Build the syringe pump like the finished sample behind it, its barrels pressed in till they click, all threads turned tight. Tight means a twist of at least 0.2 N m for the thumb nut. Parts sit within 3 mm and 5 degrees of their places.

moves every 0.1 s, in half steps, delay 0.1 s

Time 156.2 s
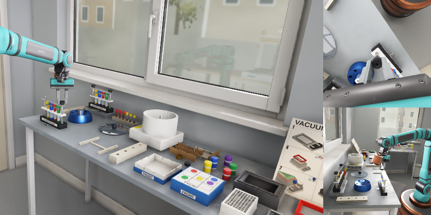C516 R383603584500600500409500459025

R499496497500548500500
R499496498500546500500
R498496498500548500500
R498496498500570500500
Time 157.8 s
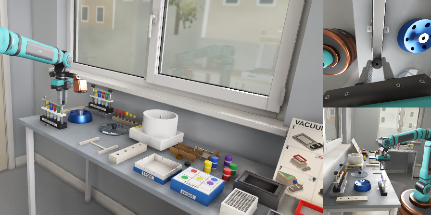C516 R383603584500600500544500590025

R497498500500638500500
R498498499500638500500
R498496499500610500500
R498496499500568500500
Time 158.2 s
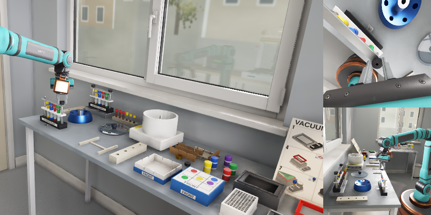C516 R383603584500600500595500530025

hold
hold
hold
hold
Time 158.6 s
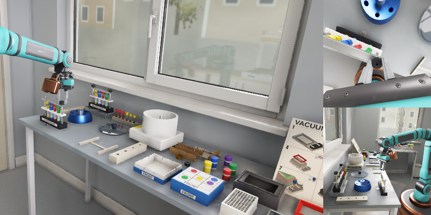C516 R383603584500600500600500501025

R498496500502454500510
R498496500502408500500
R498496500500374500500
R500498498500364500500
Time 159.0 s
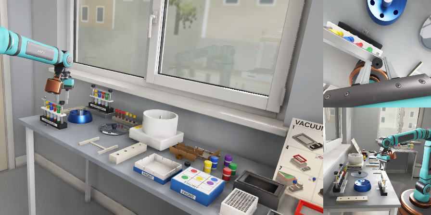C516 R383603584500600500598500521035

R501498498501362498500
R500498497501360498500
R500498497501360499500
R499498498500360500500
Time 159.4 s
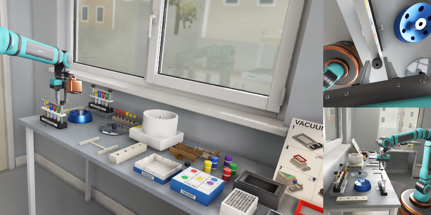C516 R383603584500600500553500585035

R499498498500362500500
R500498498500362500500
R500498498500362500500
R501498498502360501500
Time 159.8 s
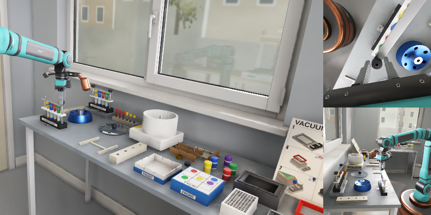C516 R383603584500600500474500597035

R501498498502360501500
R500498497503360500500
R500498497502362499500
R499496498500362500500
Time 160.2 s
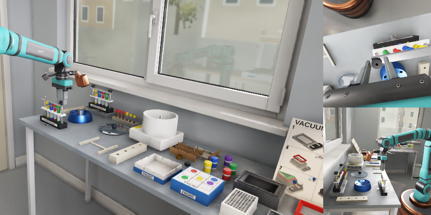C516 R383603584500600500412500547035

R499496498500362500500
R500498498500362500500
R500498498500360500500
R501498498500360500500
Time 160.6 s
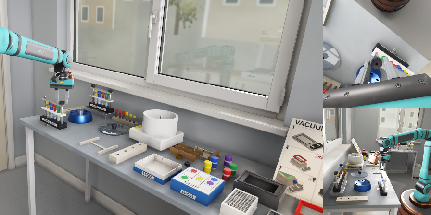C516 R383603584500600500405500469035

R501498498500360500500
R500498497500362500500
R500498497498362501500
R499498498498362501500
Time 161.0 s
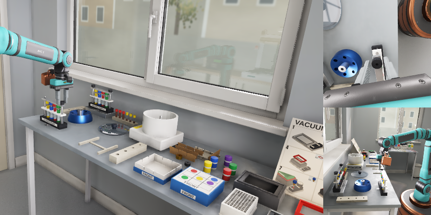C516 R383603584501600500458501409035

R500498500498362500500
R500498498500360500500
R500498498500360500500
R499498497500366500500
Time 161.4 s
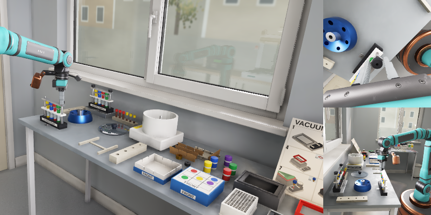C516 R383603584500600500537500407035

R498498499500434500500
R499498499500522500465
R499498498500594500500
R500498497500628500500
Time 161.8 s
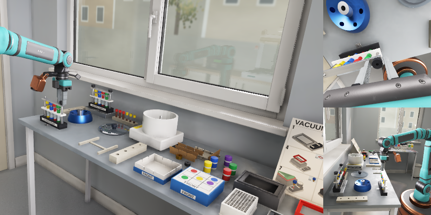C516 R383603584500600500574500433034

R498498499500638500500
R501498498500640500500
R501498498500640500500
R500498498500640500500
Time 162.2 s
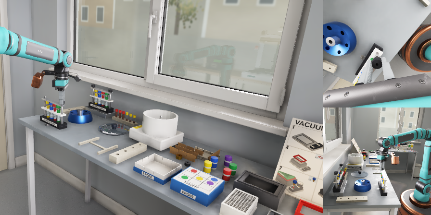C516 R383603584500600500507500400025

R500498498500640500500
R499498498500638500500
R499498498500638500500
R499498499500638500500
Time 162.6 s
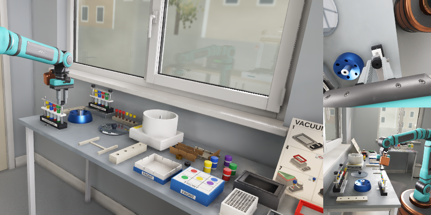C516 R383603584500600500432500427025

R500496497500640500500
R499496497500640500500
R498498498500640500500
R498498498500638500500
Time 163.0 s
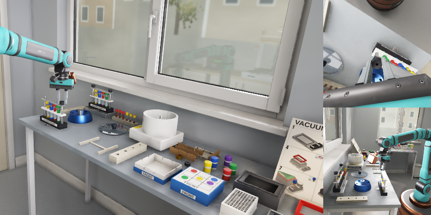C516 R383603584500600500400500499025

R500498498500638500500
R499498498500638500500
R499498498500640500500
R499498499500640500500
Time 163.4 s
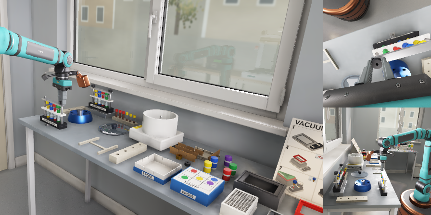C516 R383603584500600500430500572025

R498498499500640500500
R499498497500638500500
R498498498500638500500
R498498498500640500500
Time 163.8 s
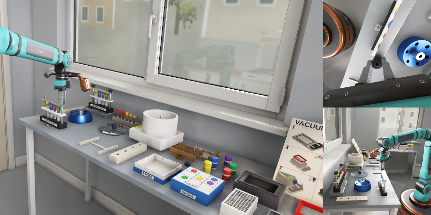C516 R383603584500600500505500600025

R498498499500640500500
R497498499500640500500
R499498498500638500500
R498496499500638500500
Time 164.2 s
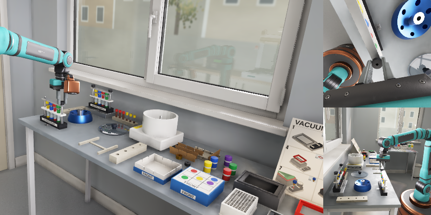C516 R383603584500600500576500565025

R498496499500582500500
R498496499500496500511
R498496500500418500500
R498496500500376500500
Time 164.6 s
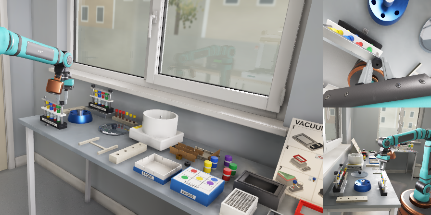C516 R383603584500600500598500519028

R501498498500362500500
R501498498500360500500
R500498497500362500500
R499498498502362499500
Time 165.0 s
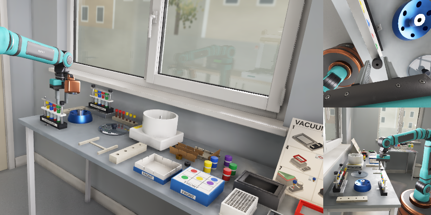C516 R383603584500600500559500581036

R499498498502362499500
R500498498502360500500
R500498498500360500500
R500498498500360500500
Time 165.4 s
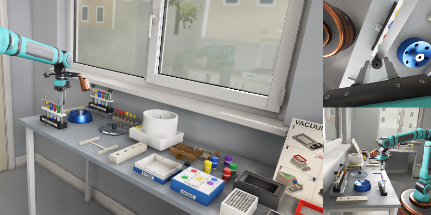C516 R383603584500600500482500598036

R501498498500362500500
R499498497500362500500
R500498497501362501500
R501498497501360502500
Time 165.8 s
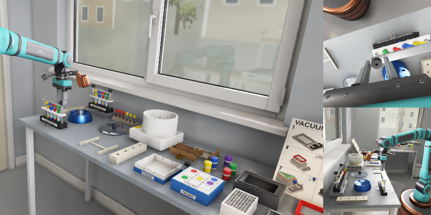C516 R383603584500600500416501555036

R501496497500360500500
R500496498500360500500
R498498498500362500500
R500498498500362500500
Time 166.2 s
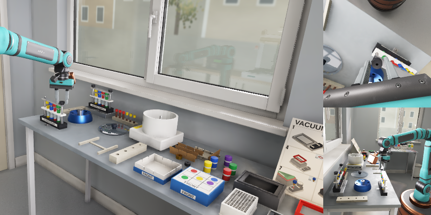C516 R383603584501600500403500476036

R501498498500362500500
R501498498500360500500
R499498498498360501500
R499498498498360501500
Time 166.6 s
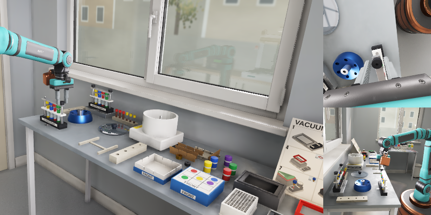C516 R383603584501600500450501413036

R499498498500362500500
R500498498500362500500
R500498498500362500500
R501498498498362499500
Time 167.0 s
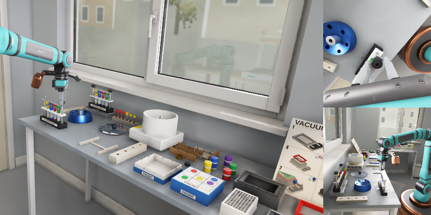C516 R383603584500600501529500404036

R501498498498382499500
R498498499500424500500
R499496498500464500500
hold
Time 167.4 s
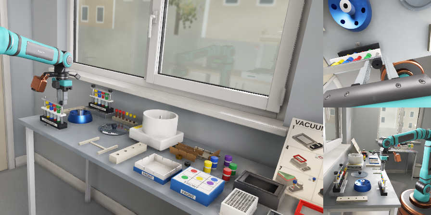C516 R383603584500600500584500445036

hold
hold
R499498498500546500465
R499498498500592500500
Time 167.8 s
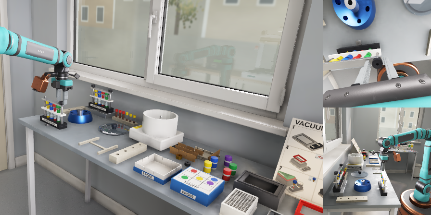C516 R383603584500600500586500449036

R501498497500626500500
R499498499500636500500
R498498499502638501500
R498498499502638501500
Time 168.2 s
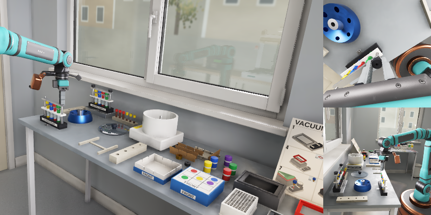C516 R383603584500600500542500409025

R499498498502638500500
R500498498502640500500
R500498498502626500500
R499498498502598499500
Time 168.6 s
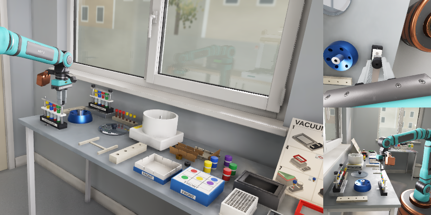C516 R383603584500600500463500407025

R499498498500570500500
R499498498500554500500
R499498499500548500500
R498498499500546500500
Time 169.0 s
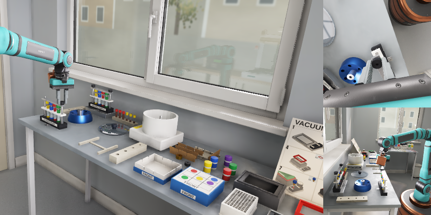C516 R383603584500600500423500436025

R498498499500548500500
R498498499500570500500
R499498497501598498500
R499498497501622498500
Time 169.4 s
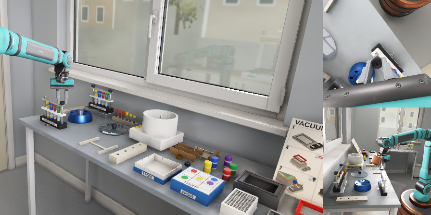C516 R383603584500600500407500462025

R499498498500634500500
R498498498500638500500
R500498498500640500500
R499498498500640500500
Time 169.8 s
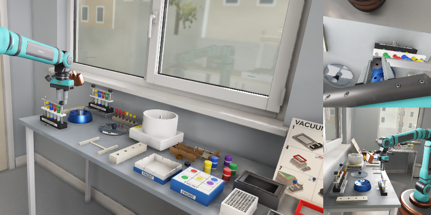C516 R383603584500600500406500535025

R499498498500640500500
R499498499500638500500
R498498499500638500500
R498498499500638500500
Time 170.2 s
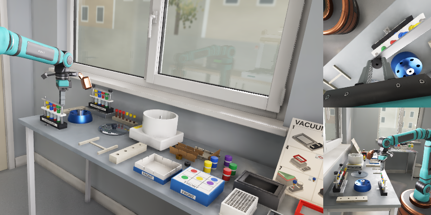C516 R383603584500600500461500592025

R498498498500640500500
R498498498500640500500
R498498498500620500500
R499498498500590500500
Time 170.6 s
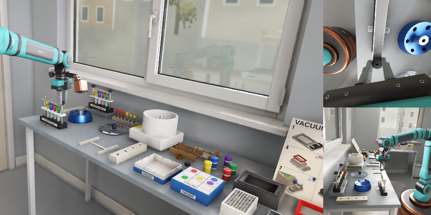C516 R383603584500600500540500592025

R499498498500566500500
R499498498500552500500
R499498499500548500500
R498498499500546500500
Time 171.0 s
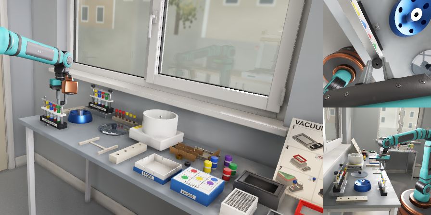C516 R383603584500600500577500563025

R498498499500550500500
R498498499500576500500
R498498499500590500500
R498498499500536500500
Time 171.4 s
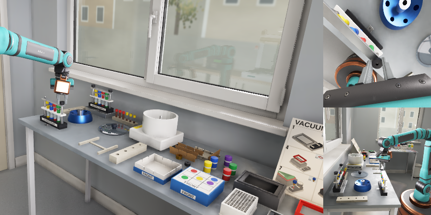C516 R383603584500600500593500536025

R498498500500458500510
R498498498500396500500
R499498498500368500500
R501498498500362500500
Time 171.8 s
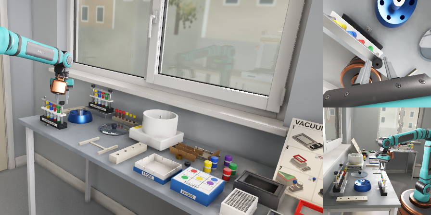C516 R383604584500600500592500540035

R501498498500360500500
R499498499501362499500
R499498498502360499500
R499498498502360499500
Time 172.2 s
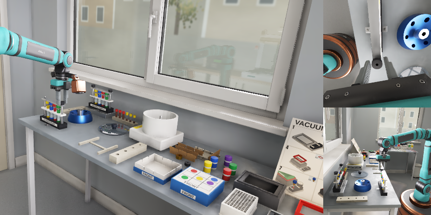C516 R383604584500600500534500594035

R500498498500360500500
R500498498500362500500
R501498498500362500500
R499498497501362498500
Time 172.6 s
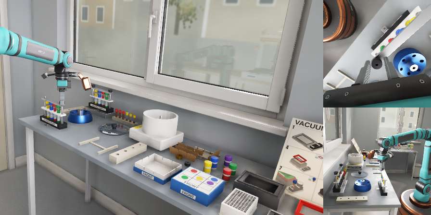C516 R383604584500600500455500589035

R500498497501362498500
R500496497501360502500
R501496497501360502500
R501498498501360502500
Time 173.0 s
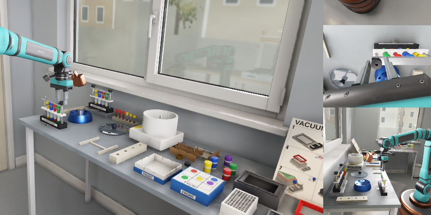C516 R382604584501600500404501529035

R500498498500362500500
R500498498500362500500
R500498500500362500500
R500498500500362500500
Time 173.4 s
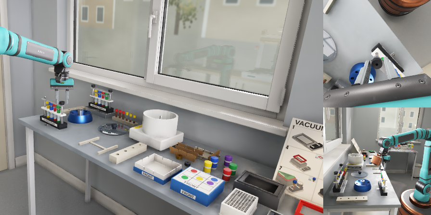C516 R383604584500600500413500450035

R499498499500360500500
R500498497500360500500
R501498497500360500500
R500498498498362500500
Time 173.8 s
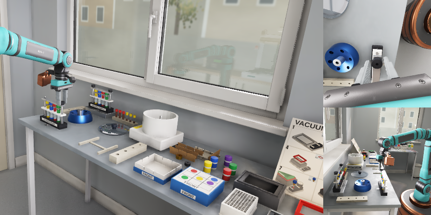C516 R383604584500600500477500403035

R500498498498362500500
R498498498498362500500
R501498498500368500500
R499496497500434500500
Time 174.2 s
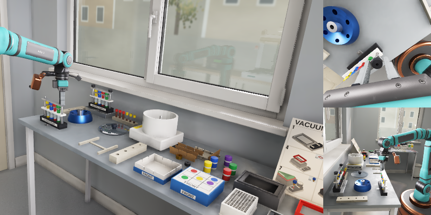C516 R383604584500600500555500416035

R499496499500522500465
R499498498500594500500
R499498499500626500500
R500498500500638500500
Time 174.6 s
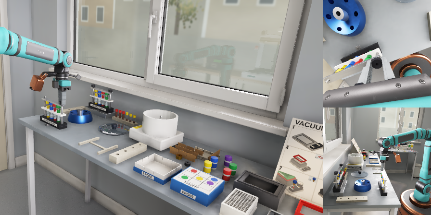C516 R383604584500600500562500422025

R500498500500640500500
R501498498500626500500
R500498498500596500500
R500498498500570500500
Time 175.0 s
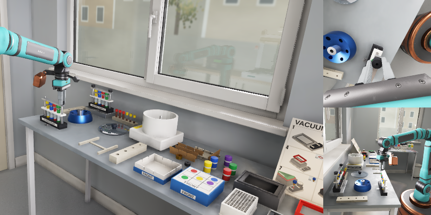C516 R383604584500600500488500401025

R499498498500554500500
R499498498500548500500
R499498498500546500500
R499498498500548500500
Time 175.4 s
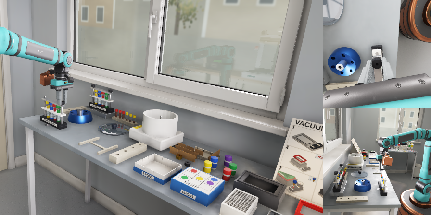C516 R383604584500600500452500412025

R499498498500570500500
R499498498500600500500
R500498497500624500500
R500498497500634500500
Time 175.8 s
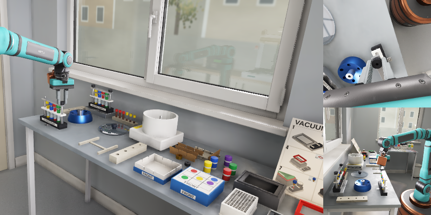C516 R383604584500600500422500437025

R499498497500624500500
R499498498500596500500
R498498498500570500500
R498498498500554500500
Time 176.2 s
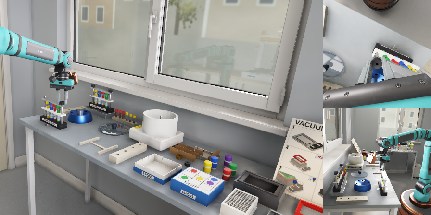C516 R383604584500600500400500503025

R500498498500548500500
R500498498500546500500
R499498498500548500500
R499498498500570500500
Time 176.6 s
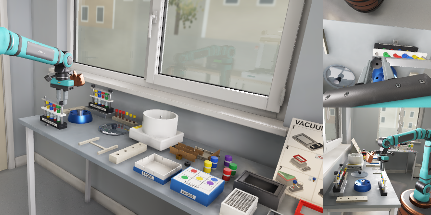C516 R383604584500600500406500533025

R499498498500598500500
R498498497500622500500
R498498497500634500500
R497498497500624500500
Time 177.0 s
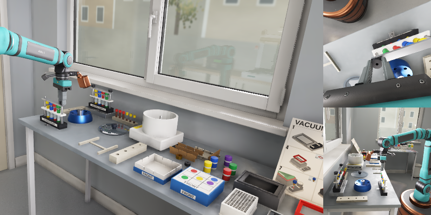C516 R383604584500600500434500575025

R499498497500490500500
R501498498500448500500
hold
hold
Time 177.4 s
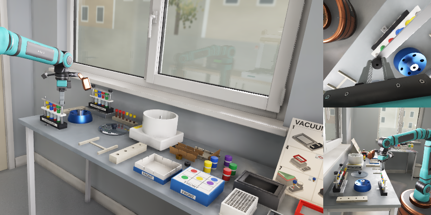C516 R383604584500600500459500591025

hold
R503498499500522500500
R503498499500546500500
R503498499500556500500
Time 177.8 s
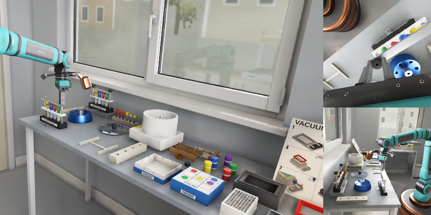C516 R383604584500600500448500586024

R504498500500550500500
R504498500500536500500
R503498499501524498500
hold
